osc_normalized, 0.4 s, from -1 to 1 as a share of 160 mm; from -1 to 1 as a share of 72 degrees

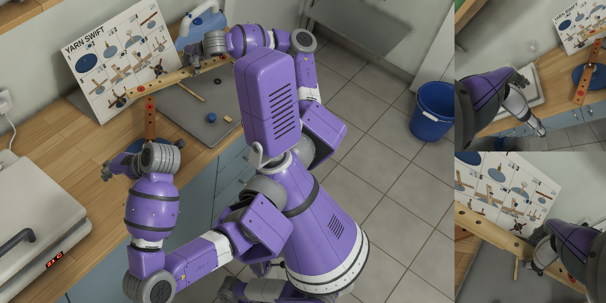R 551 -294 172, 1 1 -100, 88 -48 0, 30, tips 16 24 124, 24 69 125, 7 69 125, -10 42 56. L 375 279 337, 0 0 -100, -100 0 0, 96, tips 15 12 123, 21 -106 124, 4 -106 125, -13 -107 122. Base. Camera -130 843 1465, 25 -55 -80, -86 -50 8

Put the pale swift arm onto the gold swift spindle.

[-0.133, 0.597, -0.023, 0.008, -0.009, -0.123, 0.69, 0.000, 0.000, 0.000, 0.000, 0.000, 0.000, 0.000, 0.000, 0.000, 0.000, 0.000, 0.000, 0.000, 0.000, 0.000, 0.000, 0.000, 0.000, -1.00, 0.000, 0.000, 0.000, 0.000, 0.000, 0.000, 0.000, 0.000, 0.000, 0.000, 0.000, 0.000, 0.000, 0.000, 0.000]
